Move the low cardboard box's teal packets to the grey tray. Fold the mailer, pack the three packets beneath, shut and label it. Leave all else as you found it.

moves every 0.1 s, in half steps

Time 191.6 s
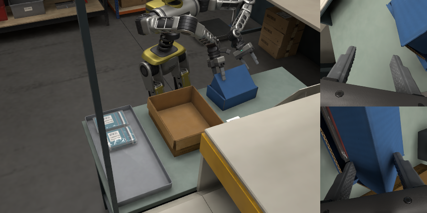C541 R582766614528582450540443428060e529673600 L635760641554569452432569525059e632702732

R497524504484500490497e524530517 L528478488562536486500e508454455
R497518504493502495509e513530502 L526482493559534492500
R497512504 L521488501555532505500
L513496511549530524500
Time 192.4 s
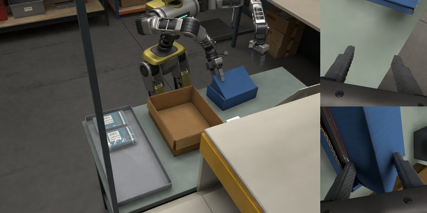C541 R582769615531578445538438432060e533678602 L639757645505600497449505586059e634690719

L496500509513510520500
hold
hold
hold
R501502497504500503500
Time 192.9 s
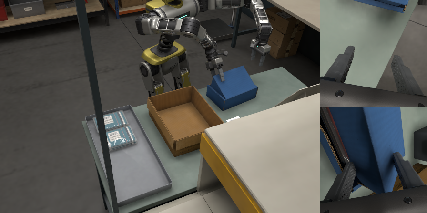C541 R582769615530578446538438432060e533678602 L639757646500600500451500587059e634691717

R501504497506500503500
R500508500515500508500
R497510504525500514504
R496510509533500519500
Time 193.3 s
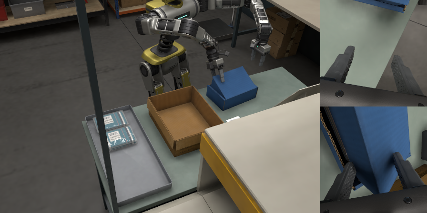C541 R581770616526585454541447426065e530678599 L639757646500600500451501587059e634691717

R493510513539500523503 L497500499
R493510513544500524500 L481500494501496502500
R493514513547500525500 L462500488501494502500
R494516510543500523500 L454500486500494500500
